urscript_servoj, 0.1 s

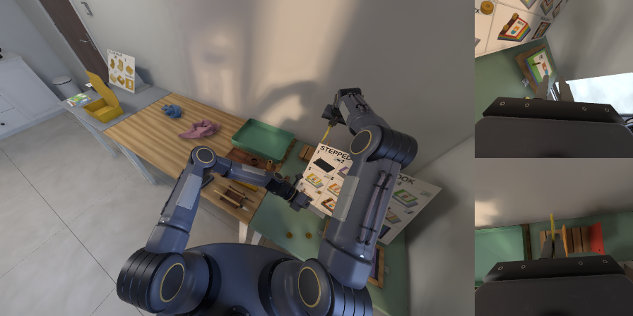R joints 6 50 -11 44 -23 53 23, 723 -421 1019, 44 -26 -86, -50 -87 0, 3. L joints -7 91 44 81 19 32 -47, 311 -311 878, -47 -84 -26, -46 -2 89, 20. Torso joints 509. Base. Head 4 50. Camera 51 4 1519, 64 5 -77, 7 -100 0
servoj([0.1032, 0.8733, -0.1858, 0.7665, -0.4089, 0.9311, 0.4080]) # right
rq_move(248) # right
servoj([-0.1292, 1.5807, 0.7689, 1.4180, 0.3242, 0.5582, -0.8150]) # left
rq_move(209) # left
set_torso([0.509])
set_base([0.000, 0.000, 0.0000])
set_head([0.0713, 0.8720])

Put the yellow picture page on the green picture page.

servoj([0.0381, 0.7813, -0.2380, 0.7707, -0.4294, 1.0619, 0.4848]) # right
rq_move(255) # right
servoj([-0.0644, 1.5802, 0.8238, 1.4114, 0.2618, 0.6262, -0.9506]) # left
set_base([0.000, 0.000, 0.0005])
